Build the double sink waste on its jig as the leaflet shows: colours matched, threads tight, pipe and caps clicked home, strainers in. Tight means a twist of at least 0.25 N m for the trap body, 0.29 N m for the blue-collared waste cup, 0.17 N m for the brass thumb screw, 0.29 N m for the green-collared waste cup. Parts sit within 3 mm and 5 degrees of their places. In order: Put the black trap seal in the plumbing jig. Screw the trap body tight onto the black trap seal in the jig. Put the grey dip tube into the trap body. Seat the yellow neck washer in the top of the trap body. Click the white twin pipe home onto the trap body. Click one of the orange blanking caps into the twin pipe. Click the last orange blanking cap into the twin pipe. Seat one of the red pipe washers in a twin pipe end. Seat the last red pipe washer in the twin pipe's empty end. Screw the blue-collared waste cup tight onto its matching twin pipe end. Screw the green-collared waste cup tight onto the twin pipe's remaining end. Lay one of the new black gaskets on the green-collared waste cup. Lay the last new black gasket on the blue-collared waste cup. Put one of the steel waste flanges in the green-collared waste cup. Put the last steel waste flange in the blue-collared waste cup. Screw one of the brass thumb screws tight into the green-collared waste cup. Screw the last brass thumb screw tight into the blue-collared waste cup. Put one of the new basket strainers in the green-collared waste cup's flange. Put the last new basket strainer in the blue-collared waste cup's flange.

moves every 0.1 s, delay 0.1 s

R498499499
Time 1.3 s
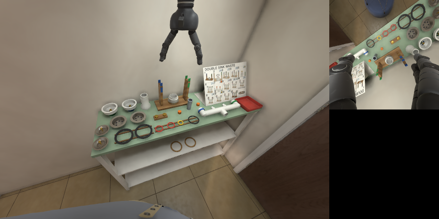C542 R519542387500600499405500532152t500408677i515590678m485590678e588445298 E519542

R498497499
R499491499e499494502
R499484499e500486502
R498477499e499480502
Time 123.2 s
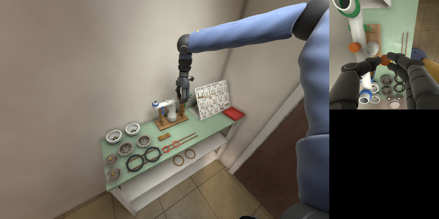C538 R525606418500600500540500408013t500482675i515516677m485519677e607492354 E492538

R457489513e460499515
R459496512e463503515
R462500509e467504513
R469504505
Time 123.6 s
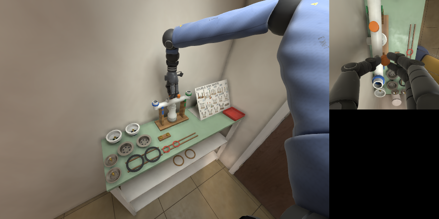C538 R508603423500600499540499408013t500482675i515516677m485519677e591491360 E492538

R477505502
R487503500
R496500499
hold
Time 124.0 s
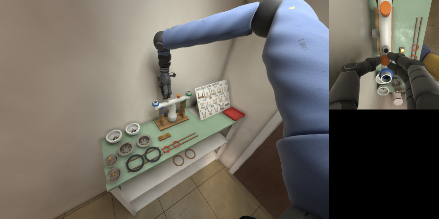C538 R500605425500600499540499408013t500482675i515516677m485519677e586493362 E492538

hold
hold
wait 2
R500499499
R502499500
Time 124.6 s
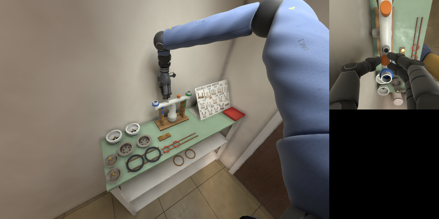C538 R500605425500600500540500408013t500482675i515516677m485519677e586493362 E492538

R504499501499500500500t500526488m500476490
R505499501
R505499501499500499500
R504499501498500499500
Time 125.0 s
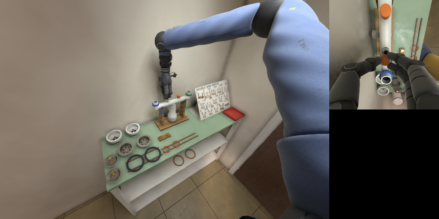C538 R502605426500600498540499408013t500482675i515516677m485519677e587493362 E492538

R503499501
R504500501499500499500
R504500500499500499500
R503501500499500499500
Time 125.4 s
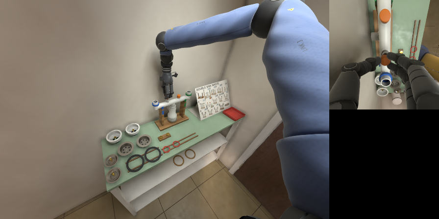C538 R504606426501600496540496409013t500482675i515516677m485519677e586493362 E492538

R502503500
R500504499
R500505499
R500505498499500500500
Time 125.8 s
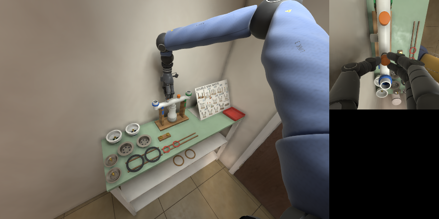C538 R505608427502600495540495409013t500482675i515516677m485519677e586495363 E492538

R499504498
R499504499
R499504499
R499504499
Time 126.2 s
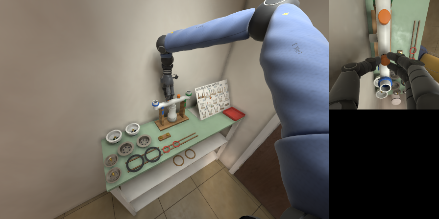C538 R505610427502600494540494409013t500482675i515516677m485519677e586496363 E492538

R499504499
R499506498
R499508499
R499509499
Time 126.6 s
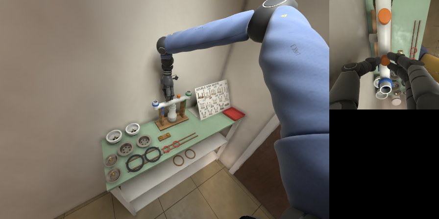C538 R505612427502600495540494409013t500482675i515516677m485519677e586497364 E492538

R499499499t500527487m500478491
hold
hold
hold
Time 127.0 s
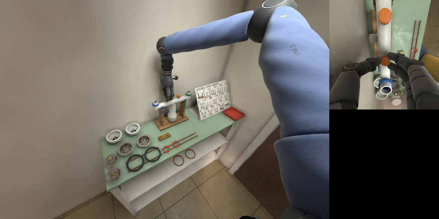C538 R505612427502600494540494409012t500483675i515516677m485520678e586497364 E492538

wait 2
R499498498
R499497498
R499495498501500500500
hold
R499495498
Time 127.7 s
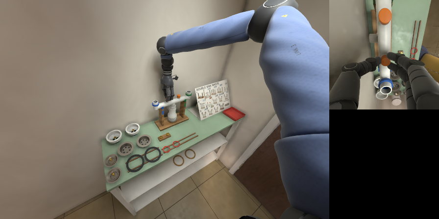C538 R505611427501600495540495409013t500482675i515516677m485520678e587497363 E492538

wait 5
R499497498t500514494i500488495m500488495
R499499498t500501500i500499500m500499500
Rt500499500i500501500m500501500
Rt500498500i500503500m500503500
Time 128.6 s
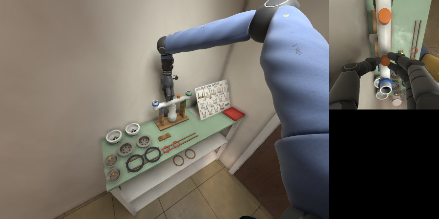C538 R505611427501600496540495409016t500480676i515517678m485521678e587497363 E492538

Rt500497500i500504500m500504500
Rt500492500i500510500m500508500
Rt500490500i500511500
Rt500494500i500508500m500504500
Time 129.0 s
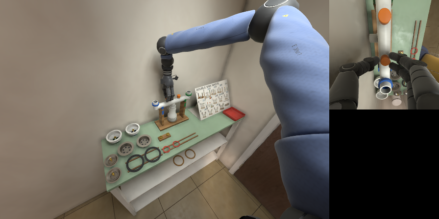C538 R505611427502600495540495409031t500473676i515525678m485527678e587497363 E492538

Ri500503500
R499499499t500500501
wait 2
R499486498t500491500i500509500m500509500e496491497
R500475496t500487500i500513500m500513500e493476490
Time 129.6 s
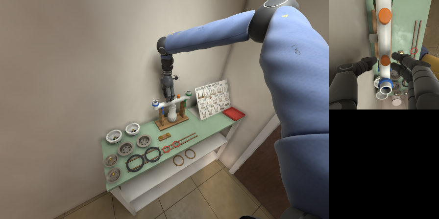C538 R505611427502600495540495409036t500470677i515529678m485529678e586495363 E492538

R501472489e499475488
R503478481e508485490
R507486473500499500500
R509494467500499500500t500499500
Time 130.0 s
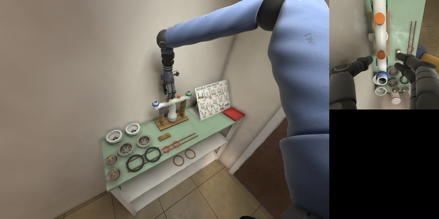C538 R507601422501600496540496409061t500458677i515541678m485541678e590486357 E492538

R509504463500499500500
R508511463500499500500
R507519464500499500500e521509497
R506527466500499500500e522519502
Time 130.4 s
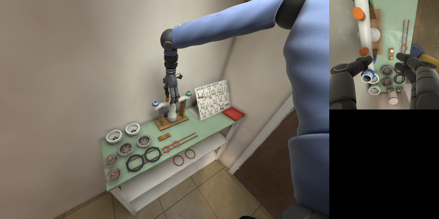C538 R511604406501600497542497409061t500457677i515542678m485541678e601488354 E492538

R507536467500498500500e523528506
R508544467500498501500e520530507
R508552467500498501500e517531508
R507557467501498501500e513533509
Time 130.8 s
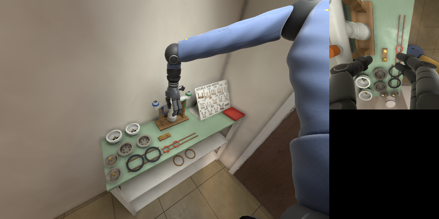C538 R514622392501600498544498410062t500457677i515542678m485541678e609499357 E492538

R507559466501498500500e512535510
R508558466501498500500e510537510
R508553468e509535509
R507545470e507530507
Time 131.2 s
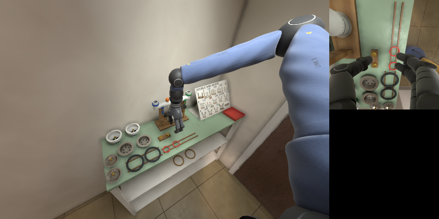C538 R518648378501600499547499412062t500457677i515542678m485542678e612513362 E492538

R506533475501499501500e506524504
R504521482
R502510490500500500500
hold
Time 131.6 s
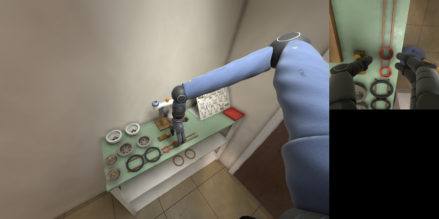C538 R520661369500600500548500412062t500457677i515542678m485542678e613521363 E492538

hold
hold
hold
hold
hold
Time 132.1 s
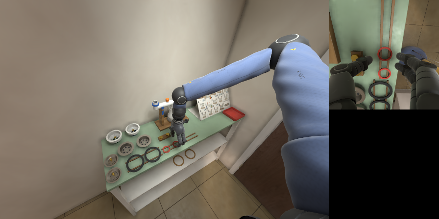C538 R521661369500600500547500412062t500457677i515542678m485542678e613521363 E492538

R500511498
R501522498
R501525499
R500519500
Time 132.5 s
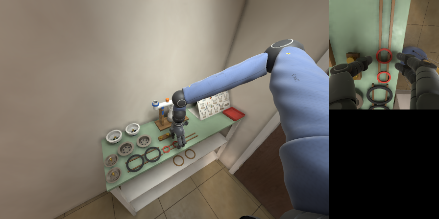C538 R521669369500600500547499412062t500457677i515542678m485542678e612526365 E492538

R499511499e500508502
hold
hold
hold
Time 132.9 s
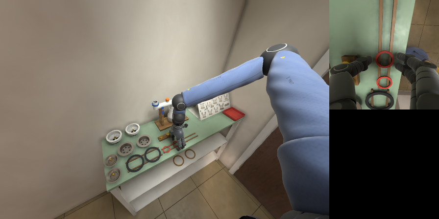C538 R521672369500600500547500412062t500457677i515542678m485542678e612528366 E492538

hold
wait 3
R499500499
R499502499
R499502499
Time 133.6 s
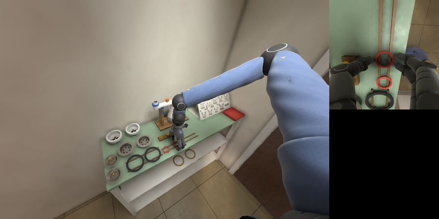C538 R521673369500600500547500412062t500457677i515542678m485542678e612528366 E492538

R499502499
R499499499
hold
hold
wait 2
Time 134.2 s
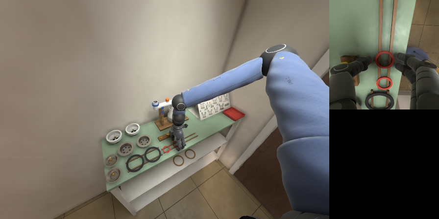C538 R521673369500600500547500412062t500457677i515542678m485542678e611529366 E492538

hold
R500498499
R500497499500500501500
hold
R499499498500500500500
hold
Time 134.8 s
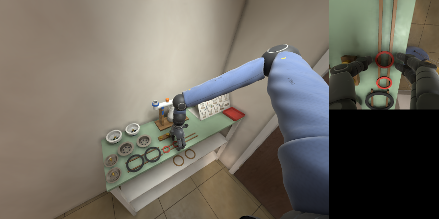C538 R521673369499600499547500412062t500457677i515542678m485542678e612529365 E492538

hold
R499498499t500504500i500496500m500496500
Rt500512500i500488500m500488500
Rt500512500m500488500
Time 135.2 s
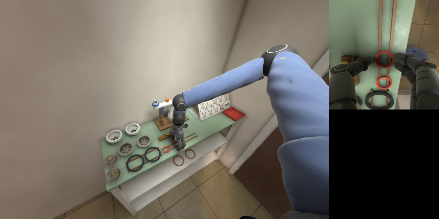C538 R521673369500600499547500412054t500461677i515538678m485538678e612529365 E492538

Rt500501500i500499500m500499500
Rt500500499i500501500m500501500
Rt500502500i500499500m500499500
Rt500504500
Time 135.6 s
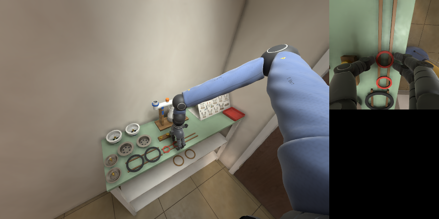C538 R521673369500600499547500412046t500465676i515534678m485534678e612529365 E492538

Rt500503500
hold
hold
R499489499
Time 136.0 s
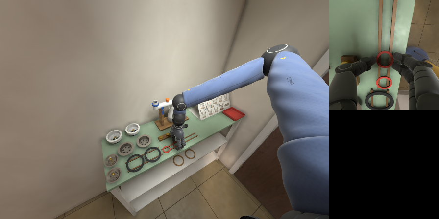C538 R521673369500600499547500412042t500468677i515532678m485532678e612529365 E492538

R500478500m500499500
R501469505
R503463511e511476489
R507454520i500499500e512472486
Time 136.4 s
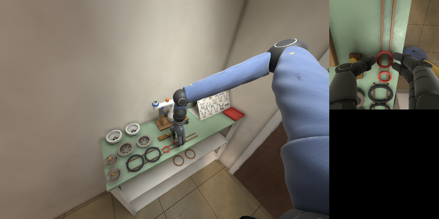C538 R522661372499600500547500412042t500468677i515532678m485532678e615521362 E492538

R511447528e515470483
R513445533e513472483
R514446536e513473483
R514448538e508475485
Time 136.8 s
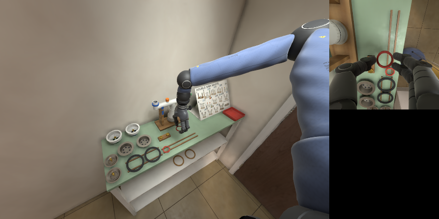C538 R528638386499600500547500412042t500468677i515532678m485532678e622508354 E492538

R515450540e504478488
R515452542e501480490
R516454544501500499500e497482493
R517458545e493484496
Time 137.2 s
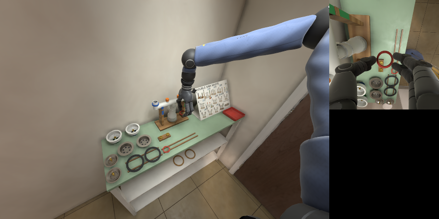C538 R535618405499600499548500412042t500468677i515532678m485532678e623498349 E492538

R517462545e490486499
R518468546e487489502
R518472547
R518477546
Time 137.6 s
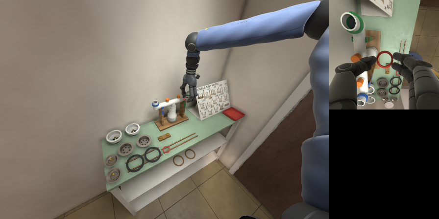C538 R543604425499600499547500412042t500468677i515532678m485532678e618492349 E492538

R517483546
R517489545
R516494543
R513497535e476504513
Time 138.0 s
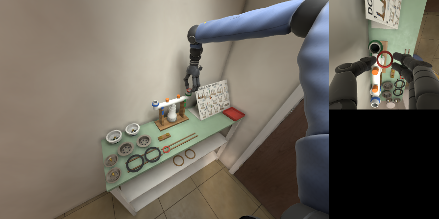C538 R551599445499600499547499412042t500468677i515532678m485532678e609493354 E492538

R508499524e481504510
R504499511
hold
hold
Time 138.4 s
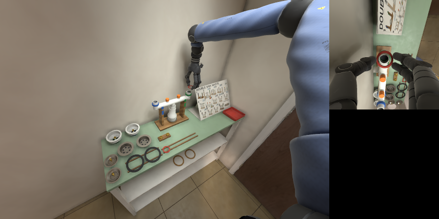C538 R553599452500600499548500412042t500468677i515532678m485532678e605493355 E492538

R499499498501500499500
hold
R498499499
hold
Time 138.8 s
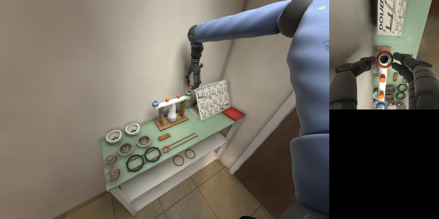C538 R553599452500600500548500412042t500468677i515532678m485532678e604492356 E492538

hold
hold
R495503497
R491509495501500501500
R491512495
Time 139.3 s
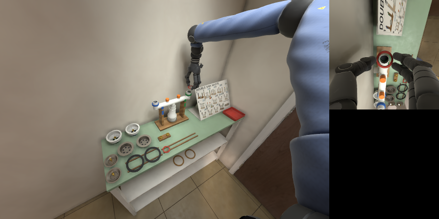C538 R552600452500600500548500412042t500468677i515532678m485532678e605494356 E492538

R493512495
R494512496
R496512497501500500500
R498507498
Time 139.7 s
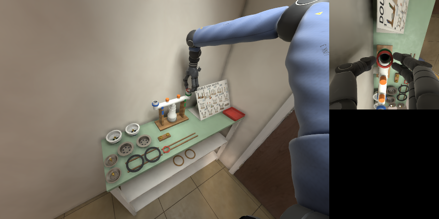C538 R550606450500600501548501412042t500468677i515532678m485532678e606497357 E492538

hold
R499498499
hold
hold
hold
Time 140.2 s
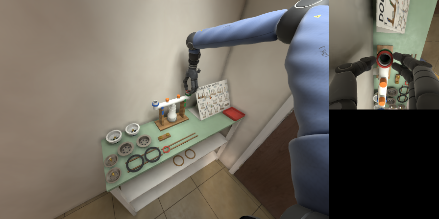C538 R549608451500600502547502412042t500468677i515532678m485532678e607497357 E492538

Rt500499500i500501500m500501500
Rt500497500i500503500m500503500
Rt500496500i500504500m500504500
Rt500495500i500505500m500505500
Rt500494500i500505500m500506500
Rm500504500
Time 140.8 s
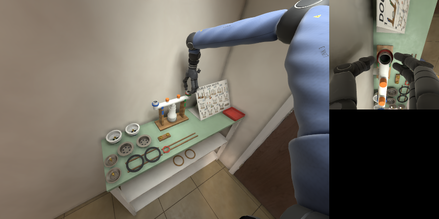C538 R549608451500600502547502412051t500463677i515536678m485536678e607497357 E492538

hold
hold
hold
hold
R499488497t500498500i500503500m500502500
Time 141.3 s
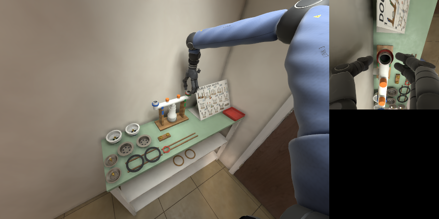C538 R549608451500600502547502412057t500459677i515539678m485539678e607497357 E492538

R498479495
R494478485t500498500i500502500
R490483474
R487489466
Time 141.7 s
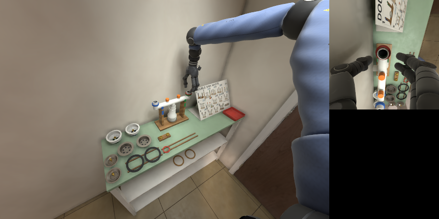C538 R548600445500600502547502412061t500458677i515541678m485541678e610493353 E492538

R484496461e513496491
R482505458e512499493
R480510457e512504496
R479518456e511508499
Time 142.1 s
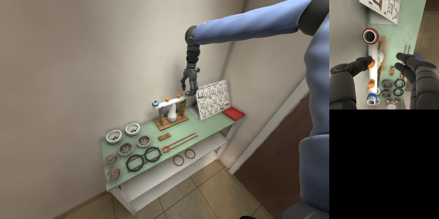C538 R540601428500600503547502412061t500457677i515541678m485541678e616491350 E492538

R479524455
R477530454498500500500
R475535454
R475539455
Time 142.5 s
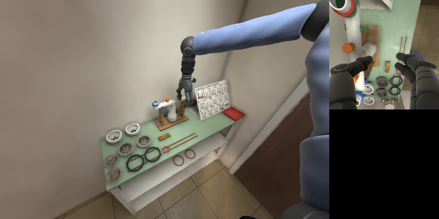C538 R531615409500600502547501412061t500457677i515541678m485541678e618496351 E492538

R475540456e497521512
R475541456e493519513
R475541457499500501500e490521514
R475541457e487525516
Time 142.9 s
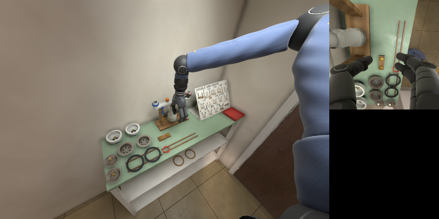C538 R521633390500600501547501412061t500457677i515541678m485541678e614504357 E492538

R475541457e484526517
R474540456499499501500e480525518
R474538456
R475534459499500500500
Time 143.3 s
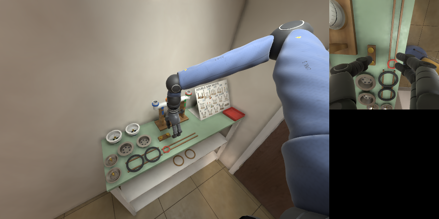C538 R510651371500600500548500412061t500457677i515541678m485541678e605514365 E492538

R479529463
R484520471
R489512479
R494505489
